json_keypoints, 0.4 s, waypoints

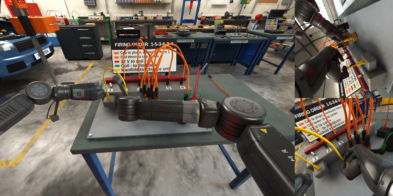R 618 99 128, 54 56 -63, 69 -72 -4, 0, tips 17 38 106, 19 54 108, 7 45 62, -10 44 55, -22 42 50. L 641 232 167, 90 -24 -37, 26 97 0, 7, tips 18 -31 106, 18 -63 108, 6 -43 74, -10 -40 66, -22 -39 60. Base. Head 0 30. Camera 142 2 499, 80 0 -60, 0 -100 0
{"right": {"points": [552.6, 31.6, 203.4, 610.7, 106.0, 128.6, 624.5, 91.6, 127.7], "thumb": [16.8, 38.4, 105.7], "index": [19.0, 54.3, 108.5], "middle": [6.7, 45.2, 62.1], "ring": [-10.1, 43.8, 55.4], "little": [-22.5, 42.2, 50.5]}, "left": {"points": [533.3, 260.1, 212.0, 644.4, 244.7, 167.1, 637.4, 218.3, 167.2], "thumb": [17.9, -31.1, 106.3], "index": [17.9, -63.3, 107.7], "middle": [6.4, -43.4, 74.4], "ring": [-9.8, -40.5, 66.0], "little": [-21.7, -39.5, 59.9]}, "base": [0.0, 0.0, 0.000], "head": [-0.002, 0.523]}

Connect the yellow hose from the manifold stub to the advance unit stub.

{"right": {"points": [551.6, 30.6, 177.8, 609.3, 104.8, 102.4, 623.2, 90.4, 101.6], "thumb": [20.9, 62.3, 89.1], "index": [24.1, 31.2, 90.0], "middle": [6.6, 45.3, 61.5], "ring": [-10.2, 43.7, 54.8], "little": [-21.6, 41.4, 50.5]}, "left": {"points": [533.0, 259.9, 212.3, 644.0, 244.5, 167.4, 637.1, 218.2, 167.4], "thumb": [17.9, -30.8, 106.4], "index": [17.9, -63.0, 107.6], "middle": [6.4, -43.5, 73.8], "ring": [-9.9, -40.2, 65.3], "little": [-21.5, -39.5, 60.0]}, "head": [-0.004, 0.525]}
